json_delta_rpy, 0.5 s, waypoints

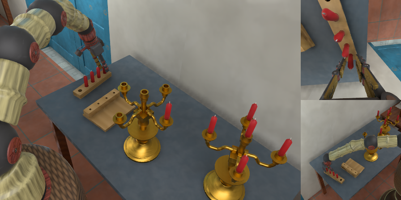R 648 575 807, 30 -1 -95, 1 100 -1, 34. Base. Camera 64 -450 1700, 48 53 -70, 77 -64 4

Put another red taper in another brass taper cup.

{"arm": {"position": {"x": -0.3, "y": 0.1, "z": -7.5}, "rotation": {"roll": 0.2, "pitch": -0.3, "yaw": 0.0}, "grip": 0.00}, "base": {"forward": -0.1, "left": 0.0, "turn_left": 0.0}}
